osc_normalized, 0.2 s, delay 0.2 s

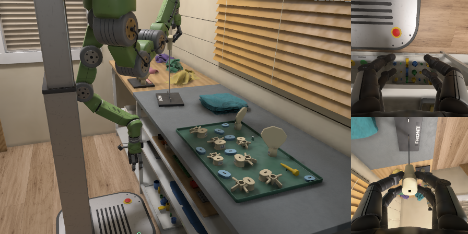R 441 287 1102, 9 45 -89, -98 19 0, 18, tips 19 -17 145, 18 18 145, -18 21 146, -18 -21 146. L 207 189 437, 0 0 -100, 0 100 0, 59, tips 18 38 146, 18 -38 147, -18 -38 147, -18 38 147. Base. Camera -90 -1203 1320, 33 86 -39, 94 -35 2

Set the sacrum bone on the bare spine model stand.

[-0.001, 0.000, -0.240, 0.000, 0.000, 0.000, 0.95, 0.000, 0.000, 0.000, 0.000, 0.000, 0.000, 0.000, 0.000, 0.000, 0.000, 0.000, 0.000, 0.000, 0.000, 0.000, 0.000, 0.000, 0.000, 0.06, 0.000, 0.000, 0.000, 0.000, 0.000, 0.000, 0.000, 0.000, 0.000, 0.000, 0.000, 0.000, 0.000, 0.000, 0.000]
